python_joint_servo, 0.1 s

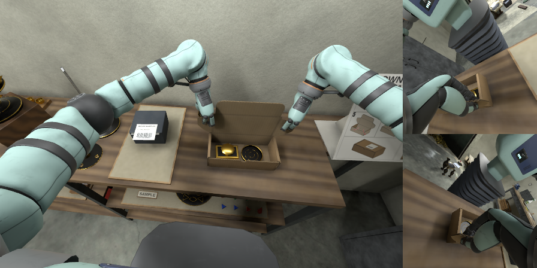R joints 64 51 -52 77 147 -124 -70, 485 -234 133, 17 0 -99, -84 53 -14, 0, tips 12 30 104, 17 40 103, 4 47 105. L joints 71 26 -52 69 135 -118 -56, 484 38 132, 17 0 -98, 83 53 15, 1, tips 12 -33 104, 18 -42 105, 4 -51 105. Torso joints 307. Base. Head 6 50. Camera 104 7 577, 59 7 -81, 10 -99 -1
right.servo_j([1.108, 0.898, -0.904, 1.341, 2.566, -2.162, -1.217])
right.gripper.move(0.000)
right.move_thumb(0.012, 0.030, 0.104)
right.move_index(0.017, 0.040, 0.103)
right.move_middle(0.004, 0.047, 0.105)
left.servo_j([1.235, 0.448, -0.904, 1.208, 2.355, -2.065, -0.974])
left.gripper.move(0.001)
left.move_thumb(0.012, -0.033, 0.104)
left.move_index(0.018, -0.042, 0.105)
left.move_middle(0.004, -0.051, 0.105)
torso.move(0.307)
base.move(0.000, 0.000, 0.000)
head.move(0.105, 0.872)

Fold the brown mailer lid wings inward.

right.servo_j([1.108, 0.899, -0.903, 1.344, 2.564, -2.160, -1.215])
right.move_thumb(0.016, 0.050, 0.095)
right.move_index(0.017, 0.029, 0.098)
right.move_middle(0.004, 0.037, 0.101)
left.servo_j([1.235, 0.448, -0.904, 1.210, 2.355, -2.064, -0.972])
left.gripper.move(0.000)
left.move_thumb(0.015, -0.055, 0.093)
left.move_index(0.016, -0.025, 0.097)
left.move_middle(0.004, -0.045, 0.102)
